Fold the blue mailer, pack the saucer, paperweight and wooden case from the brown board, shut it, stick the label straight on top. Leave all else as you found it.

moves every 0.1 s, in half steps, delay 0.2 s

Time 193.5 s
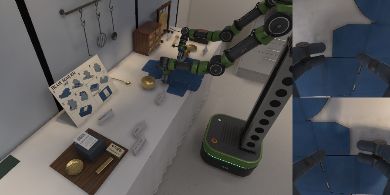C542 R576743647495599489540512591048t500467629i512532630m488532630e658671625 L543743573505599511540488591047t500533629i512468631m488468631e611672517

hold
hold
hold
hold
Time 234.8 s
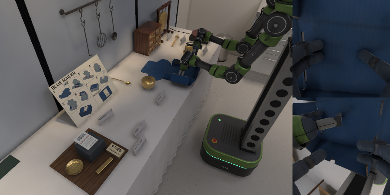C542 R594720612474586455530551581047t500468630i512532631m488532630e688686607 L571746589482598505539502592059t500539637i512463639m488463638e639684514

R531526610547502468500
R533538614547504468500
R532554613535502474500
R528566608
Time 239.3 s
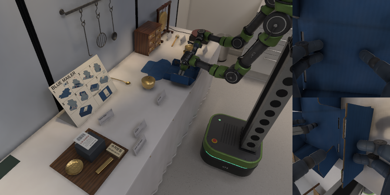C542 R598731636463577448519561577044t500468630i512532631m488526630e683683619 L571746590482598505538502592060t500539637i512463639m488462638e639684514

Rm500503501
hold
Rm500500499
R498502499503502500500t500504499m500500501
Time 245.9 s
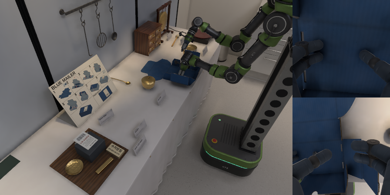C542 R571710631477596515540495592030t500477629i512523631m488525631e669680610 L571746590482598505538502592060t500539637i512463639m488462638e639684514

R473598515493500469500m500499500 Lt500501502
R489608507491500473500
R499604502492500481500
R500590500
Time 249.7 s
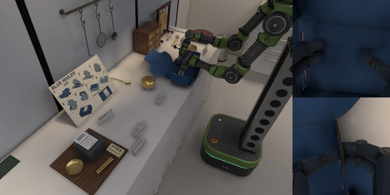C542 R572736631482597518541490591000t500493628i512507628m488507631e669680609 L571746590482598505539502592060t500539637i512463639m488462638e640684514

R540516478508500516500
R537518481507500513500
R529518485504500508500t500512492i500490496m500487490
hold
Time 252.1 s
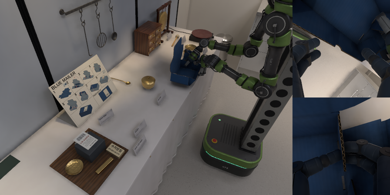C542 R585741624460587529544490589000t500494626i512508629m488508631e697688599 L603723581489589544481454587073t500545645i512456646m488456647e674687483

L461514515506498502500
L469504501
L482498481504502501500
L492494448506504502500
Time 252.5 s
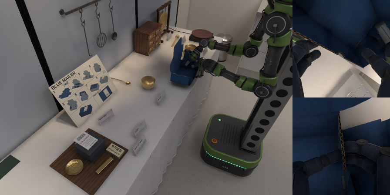C542 R585741624460587529544490589000t500494627i512508629m488508631e697688599 L598728583487586549478449583073t500545645i512455646m488456647e675687484

Rt500509496m500484486 L496490424506506502500
L497488406509506502500
L497486406509506502500
L497488422
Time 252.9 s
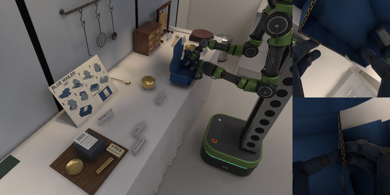C542 R585741624460587529544490589000t500494627i512508629m488508631e697688599 L597727574488584552480446582073t500545645i512455647m488456647e678686484

L498492443504504501500
L499496469
hold
Rt500509497m500484485
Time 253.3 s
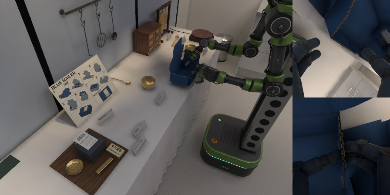C542 R585741624460587529544490589000t500494627i512508629m488508631e697688599 L596725562488582556483443580073t500545645i512455647m488456647e686685486

hold
hold
R503518500 L494502485499502502500
R504520498497502498500 L484506468497504500500
R504524498 L468510437494508501500
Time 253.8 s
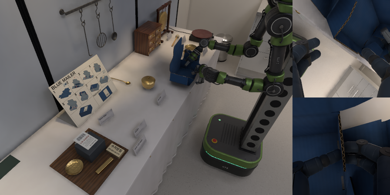C542 R585741624460587529544490589000t500494627i512508629m488507631e697688599 L596725560489582556484443580073t500545645i512455647m488456647e686685487

R502526497 L453514413493510499500
R501522498500502497500 L445518394491512498500
R500520500m500483484 L442520389491514498500
L444518396490514497500
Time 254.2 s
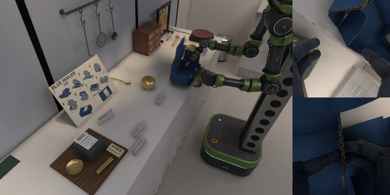C542 R585742624460587529545491589000t500494627i512508629m488508630e697688599 L591726550491583554487445582073t500545645i512455647m488456647e684686491

L445514412490512500500
Rt500508498 L443510446493510499500
Rt500512492i500488494m500488493 L438508482
L433506514
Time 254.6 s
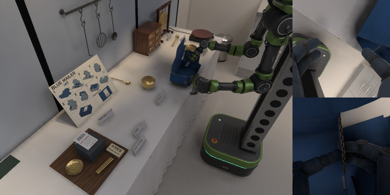C542 R585742624460587530545491589000t500494627i512508629m488508630e698688599 L581729532495586551494449586073t500545645i512455647m488456647e670688497

L436504534498500499500
L460498545502490497500
L491492554511482493500
L523488561517472491500
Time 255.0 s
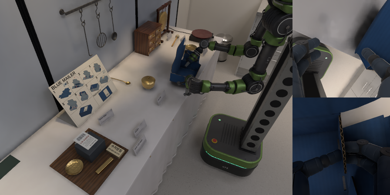C542 R585742624460587530546491589000t500495625i512509629m488508631e698688599 L571730536496586550493449586073t500545645i512455647m488456647e660689496

L542486570521466489500
L547488570524458486500
L549496571525452481500t500507501
Rt500510495m500487492 L549504571523448480500t500513501
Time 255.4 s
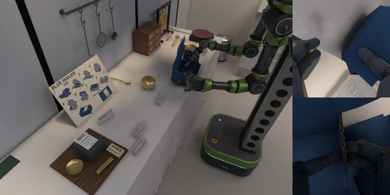C542 R585742624460587530545491589000t500495625i512509629m488508631e697688599 L574728544492582557478443579064t500537645i512455647m488456647e666689496

L546512571521446483500t500515501
L538512562520446490500t500511500
Rt500511494m500488493 L531514552520448497500
L516514538520460510500
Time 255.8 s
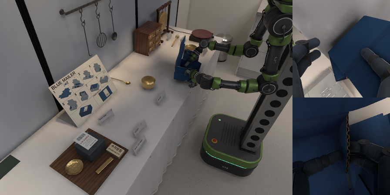C542 R585742625460587530546491588000t500496625i512511630m488508630e697688599 L581728558480574564448436557074t500547645i512456647m488456647e684686490

L502518530520474520500
L490518523516486528500t500499501
L488514521504506531500t500498501
L493508525491522531500t500497501
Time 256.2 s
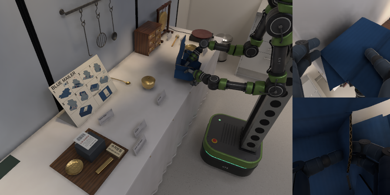C542 R584742625460587530546491588000t500496625i512512630m488508631e697688599 L582729562462562568445425537078t500551645i512456647m488456647e688684483

L503504532478530531500t500497501
L509508537474526528500t500495501
R505520494498498496500 L511512534475518519500t500492501
Lt500488501
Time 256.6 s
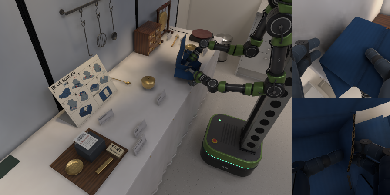C542 R584742624460587530546491588000t500496626i512514631m488508631e697688599 L582728564458557571463418544082t500555645i512456647m488456647e687684484

L503518525t500485501
Lt500483501
Lt500482501
Lt500480501
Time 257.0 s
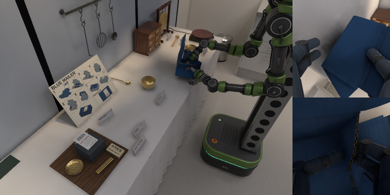C542 R584742625460587530546491588000t500497626i512515632m488508631e697688599 L582727565457556571468417546083t500555644i512456647m488456647e686684484

Lt500478501
Lt500477501
Lt500476501
Lt500475500
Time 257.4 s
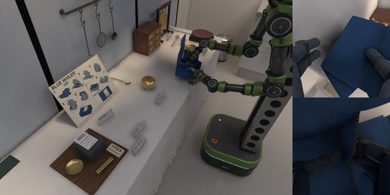C542 R584742625460587530546491588000t500497626i512515632m488508631e697688599 L582727565456555571469416545081t500554645i512456647m488456647e686684484

Lt500474500
Lt500473499
Lt500473498
Lt500472498
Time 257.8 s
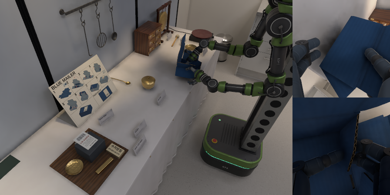C542 R584742625460587530546491588000t500497626i512515632m488508631e697688599 L582727565456554571469416545078t500551646i512456647m488456647e686684484

Lt500472498
L504526524t500471497
Lt500470497
hold
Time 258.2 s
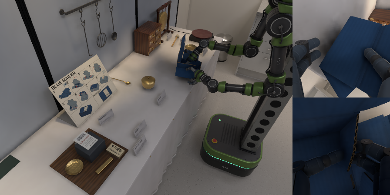C542 R584742625460587530546491588000t500497626i512515632m488508631e697688599 L582727565455554571470416545077t500550646i512456647m488456647e686684484

L504526524479506491500t500469496
R506522495
Lt500495499
Lt500505502
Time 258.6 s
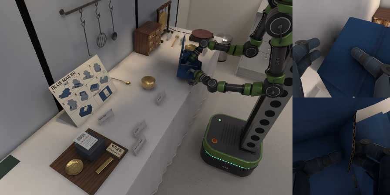C542 R585742625460587529546491588000t500497625i512514631m488508631e697688599 L582729567458558570469418548049t500522643i512456647m488456647e686685484

Lt500512503
L498502506t500517503
L491502505494504501500t500522504
L481502505496508499500t500525503
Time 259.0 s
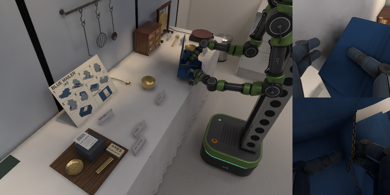C542 R584742625460587529546491589000t500497625i512514631m488508631e697688599 L583730567459561568468421552048t500520642i512456647m488456647e685685484

L472504504496510499500t500526503
L467506500494512498500t500526502
L466508499492512497500t500525501
L464508497490514497500t500522500
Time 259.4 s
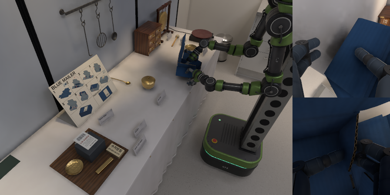C542 R584742625460587529546491588000t500497625i512515632m488508631e697688599 L580730566461562568469422554063t500535644i512456647m488456647e684685486

R503518492 L464508495488516496500t500517499
R503516492 L463508489485516496500
R503512492 L463506482486516495500t500507499
R501508493 L465504470486516495500t500503500
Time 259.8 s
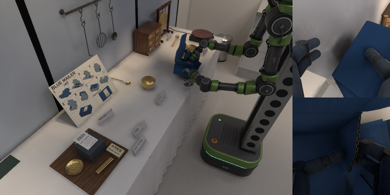C542 R585742625460587529546492588000t500497626i512515632m488508631e697688599 L575731564467565568472424559081t500554645i512456647m488456647e678687490

R501506496 L465500457487518497500t500499500
R501504496 L467500444487518497500t500498500
L468500437487518497500t500496500
Rt500510492i500486494m500487492 L467498431488516496500t500495500
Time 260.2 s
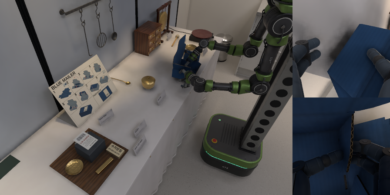C542 R585742625461587529546491589000t500496626i512512631m488508631e697688599 L569732559475571566476429566082t500555645i512456647m488456647e671688494

L465498427490514497500t500495500
L466500423490512497500t500495500
L466500420491512498500t500496500
L466500423491512498500t500497500
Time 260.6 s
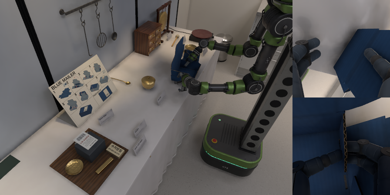C542 R584742624461587529545491589000t500495626i512510630m488508631e697688599 L563732547483575564481434572077t500549645i512456647m488456647e663689496

L470500434491510498500
Rt500512491i500489495m500487491 L478500450
L488500470496504499500
hold
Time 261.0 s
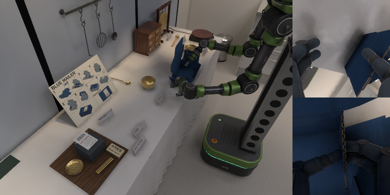C542 R584742624461587529545491589000t500495626i512510631m488508631e697688599 L558732534487578561485438577073t500546645i512456647m488456647e652688495

hold
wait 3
L503498500
hold
Rt500512490i500490496m500486491
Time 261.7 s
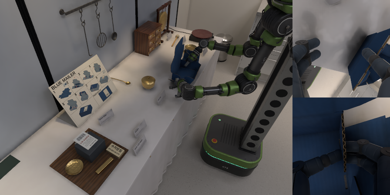C542 R584742624461587529545491589000t500495626i512510631m488508631e697688599 L557732532488579560485439578073t500546645i512456647m488456647e651688495

L503498500
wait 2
R500502500496500495500 L515500494
R500500500494500488500 L528500486
L543500480500498500500
L552500479
R503502500 L549494495501498498500
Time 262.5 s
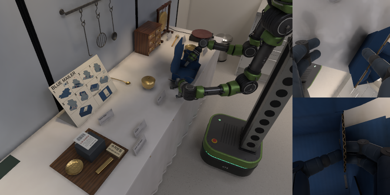C542 R584742624463589528545490589000t500495626i512510631m488508631e695688600 L559732532488579560485439578073t500546645i512456647m488456647e653688495

L543486516501498496500
L538478539502496494500
L536474555502494491500
L535474563505490491500
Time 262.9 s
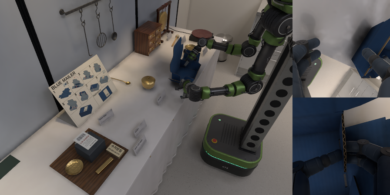C542 R584741624466590527545490589000t500495626i512510631m488508631e694688600 L566732530488579560484438577073t500546645i512456647m488456647e661689496

Ri500491497m500486490 L537478567507484488500
L540484566510478487500
L540490566511474486500
L539496563511468486500
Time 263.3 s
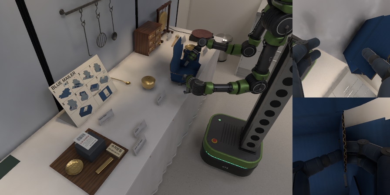C542 R584741624466590527545490589000t500495626i512510631m488508631e694688600 L573727541489578561475438574073t500546645i512456647m488456647e671688496

L539500561513464487500
L538504555511462489500
L538506549510460490500t500500501
L533508543509464492500
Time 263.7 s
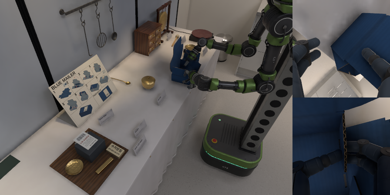C542 R584741624466590527545490589000t500495626i512510631m488508631e694688600 L579727552484575564457436564073t500546645i512456647m488456647e682686492

L527508534508468493500
L517504521505478496500t500499500
hold
L505500504
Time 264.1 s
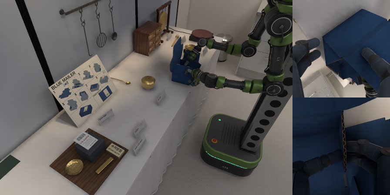C542 R584741624465590527545490589000t500495626i512510631m488508631e694688600 L584728559475573563442436550073t500546646i512456647m488456647e688684485

hold
hold
hold
R504510498500500503500 L505502504500498500500
